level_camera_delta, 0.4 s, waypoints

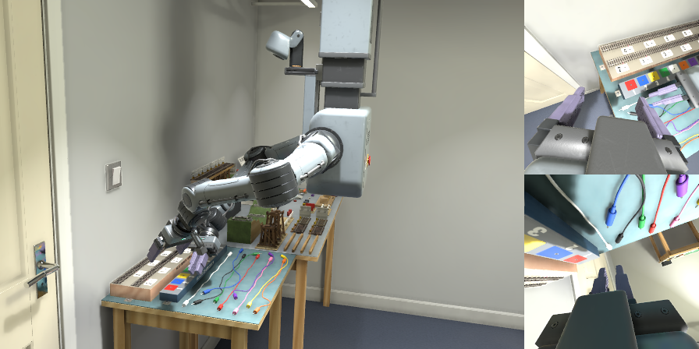R -202 643 1564, -23 62 -75, 92 -13 -38, 17. L -274 537 1434, -46 77 45, 70 0 71, 94. Base. Camera 735, 1 20 98, 100 -3 0

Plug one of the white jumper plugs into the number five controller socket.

R494533490504486514500 L500500500500500500500 B500500500
